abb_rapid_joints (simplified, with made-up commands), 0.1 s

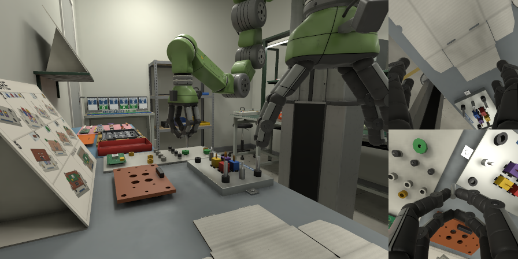R joints -24 -8 40 83 115 153 19, 436 -39 109, 0 -1 -100, -50 87 -1, 4, tips 19 -10 146, 18 10 146, -18 7 144, -18 -4 144. L joints 32 -26 81 59 118 150 -128, 404 398 174, 0 0 -100, 83 -56 0, 126, tips 18 74 147, 18 -74 147, -18 -74 147, -18 74 147. Torso joints 768. Base. Camera 661 585 228, -38 -91 -16, -92 39 -1
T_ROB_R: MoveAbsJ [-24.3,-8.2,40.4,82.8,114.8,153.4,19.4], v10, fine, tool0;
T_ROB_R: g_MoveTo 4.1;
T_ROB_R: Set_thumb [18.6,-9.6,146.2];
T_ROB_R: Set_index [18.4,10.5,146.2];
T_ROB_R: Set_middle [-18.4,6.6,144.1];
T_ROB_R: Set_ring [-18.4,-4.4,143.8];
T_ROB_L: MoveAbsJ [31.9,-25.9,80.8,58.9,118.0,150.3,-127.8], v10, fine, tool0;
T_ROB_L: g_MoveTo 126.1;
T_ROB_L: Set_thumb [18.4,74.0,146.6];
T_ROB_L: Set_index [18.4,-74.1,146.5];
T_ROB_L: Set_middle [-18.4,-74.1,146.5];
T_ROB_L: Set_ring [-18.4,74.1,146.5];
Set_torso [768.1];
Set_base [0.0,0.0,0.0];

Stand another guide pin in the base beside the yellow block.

T_ROB_R: MoveAbsJ [-29.4,-6.6,37.1,84.1,116.1,152.6,25.4], v300, fine, tool0;
T_ROB_R: g_MoveTo 0.0;
T_ROB_R: Set_thumb [18.6,3.7,139.7];
T_ROB_R: Set_index [18.4,-8.5,137.2];
T_ROB_R: Set_middle [-18.4,-6.7,137.7];
T_ROB_R: Set_ring [-18.4,7.6,137.9];
